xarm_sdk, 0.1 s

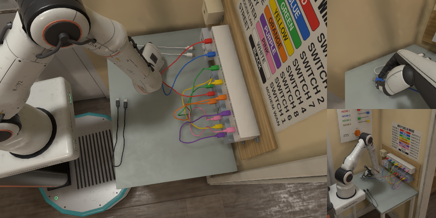R 452 299 30, -43 46 -78, 75 66 -2, 0, tips 22 51 176, 22 83 177, 10 63 90, -14 59 80, -31 59 73. Camera 451 -270 920, 7 32 -95, 97 -24 -1
arm.set_servo_cartesian([452.2, 299.2, 29.5, -178.2, -39.0, 130.0])
arm.set_gripper_position(1)
arm.move_thumb(21.6, 51.5, 175.8)
arm.move_index(22.5, 82.5, 177.4)
arm.move_middle(9.6, 63.2, 90.2)
arm.move_ring(-13.9, 59.2, 80.3)
arm.move_little(-30.8, 59.1, 72.8)

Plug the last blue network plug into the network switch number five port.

arm.set_servo_cartesian([475.0, 293.5, 63.6, -178.0, -37.2, 120.4])
arm.set_gripper_position(0)
arm.move_thumb(22.6, 59.0, 173.8)
arm.move_index(23.5, 75.0, 175.4)
arm.move_middle(9.5, 63.0, 89.9)
arm.move_ring(-14.9, 60.7, 79.4)
arm.move_little(-30.3, 58.9, 73.0)
